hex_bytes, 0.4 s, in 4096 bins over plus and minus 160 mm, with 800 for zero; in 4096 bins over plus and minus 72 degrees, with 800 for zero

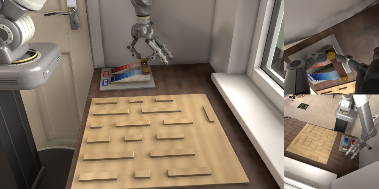R -3 477 1163, 0 100 3, 91 1 -41, 25, tips 0 -26 158, 30 125 156, 0 23 161, -30 124 157. Camera 548, -1 50 87, 100 2 0

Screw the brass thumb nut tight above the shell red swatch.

8087FE80D7FF8003ADD4E800800800800800800800800800800800800
